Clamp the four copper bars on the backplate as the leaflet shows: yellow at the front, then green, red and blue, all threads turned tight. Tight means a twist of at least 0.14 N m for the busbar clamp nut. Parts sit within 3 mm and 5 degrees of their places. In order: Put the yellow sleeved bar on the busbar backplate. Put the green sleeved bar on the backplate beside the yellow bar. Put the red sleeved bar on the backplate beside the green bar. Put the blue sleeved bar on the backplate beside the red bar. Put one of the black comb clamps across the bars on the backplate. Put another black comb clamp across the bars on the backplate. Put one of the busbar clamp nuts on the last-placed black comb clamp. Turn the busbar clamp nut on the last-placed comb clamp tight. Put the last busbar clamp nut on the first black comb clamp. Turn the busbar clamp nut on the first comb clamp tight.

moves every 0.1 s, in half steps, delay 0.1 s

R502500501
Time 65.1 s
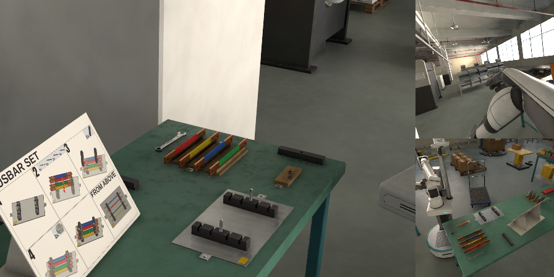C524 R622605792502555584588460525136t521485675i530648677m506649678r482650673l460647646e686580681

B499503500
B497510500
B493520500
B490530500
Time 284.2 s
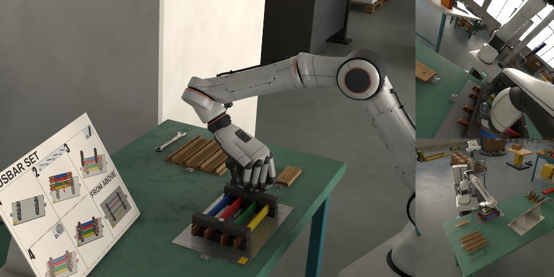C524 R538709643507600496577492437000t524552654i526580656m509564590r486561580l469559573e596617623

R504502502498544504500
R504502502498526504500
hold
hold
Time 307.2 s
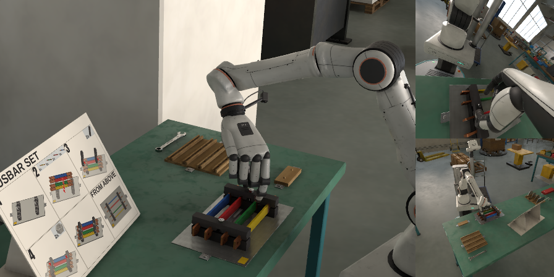C524 R538705642502600497539497408030t525536671i522612676m509562606r486557593l470556585e603612624

R502516514491490495500t499459503
R502500510492468494500t499479501
R500464500496446495500t497517501
R501458498499436497500t498523501
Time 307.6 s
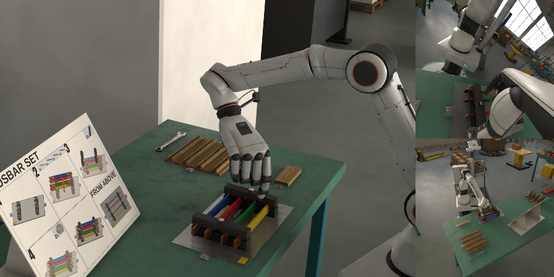C524 R538705644503600495555494416067t524498674i522612676m509562606r486557593l470556585e601614625

R501460498499434497500t498516501
R502460496501434498500t500509500
R502460496502434496500t499504500
R501458498502434496500t500502500
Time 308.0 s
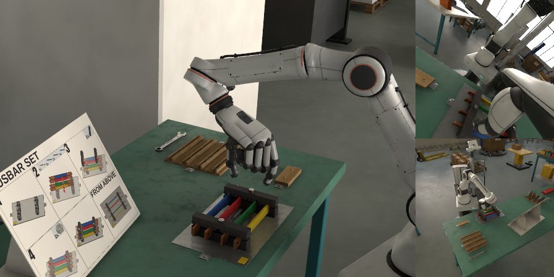C524 R538694644505600497591494459046t522520676i522612676m509562606r486557593l470556585e597614618

R501460498501436498500t498501500
R503460499503434499500t499501500
R505460498503434499500
R505460498503434499500t501500500
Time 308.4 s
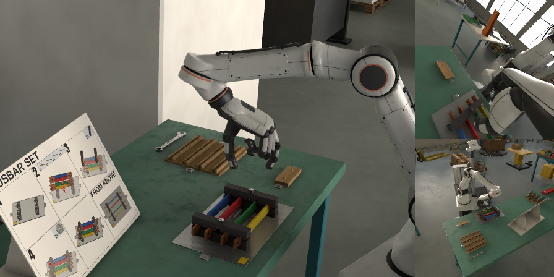C524 R538686644505600499600495508045t520521676i522612676m509562606r486557593l470556585e601611611

R503458499503434499500
R503458499502434501500
R503458499500434500500t501500500
R504456500500434500500
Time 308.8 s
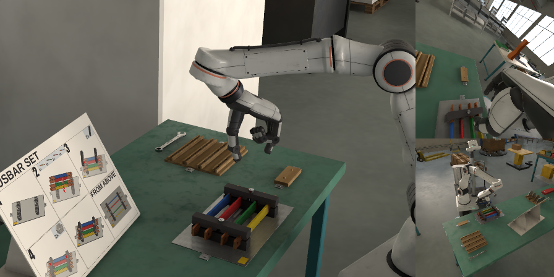C524 R538678644505600501586495551045t521521676i522612676m509562606r486557593l470556585e609606607

R503458499502436501500
R503458499501436503500
R504456497501434503500
R503458495501436503500
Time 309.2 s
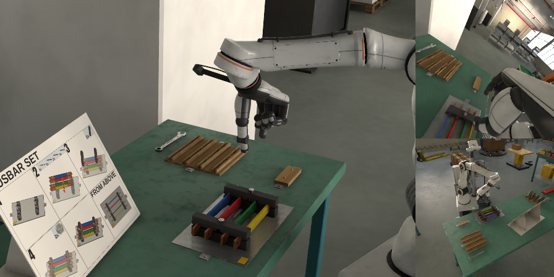C524 R538670644504600503551496586045t521521676i522612676m509562606r486557593l470556585e624602603

R500458491501434503500
R498462486499434502500
R495466479499436502500
R491474473498436504500
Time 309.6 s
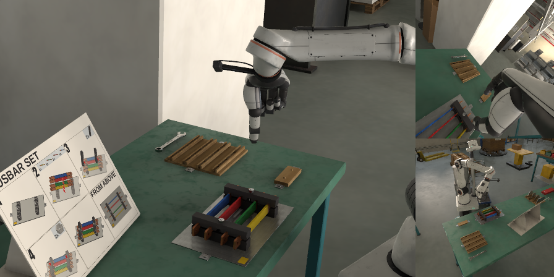C524 R537661641503600503496497600045t521521676i522612676m509562606r486557593l470556585e645599601

R490482468498434504500
R488488467498434504500
R486492466498436504500
R487496464498436504500
